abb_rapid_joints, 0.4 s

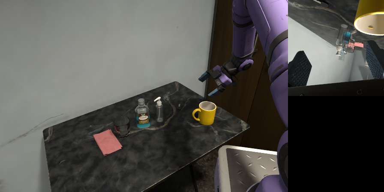R joints 78 58 -16 95 71 65 1, 373 -702 169, 70 10 -70, -47 81 -36, 94. Camera 427 132 643, 26 -80 -54, -96 -26 -8
MoveAbsJ [77.8,57.7,-16.1,94.5,70.5,65.0,0.6], vmax, fine, tool0;
g_MoveTo 94.0;

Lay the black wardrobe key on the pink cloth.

MoveAbsJ [71.8,58.0,-18.4,91.7,66.5,56.9,-4.2], vmax, fine, tool0;
g_MoveTo 83.0;
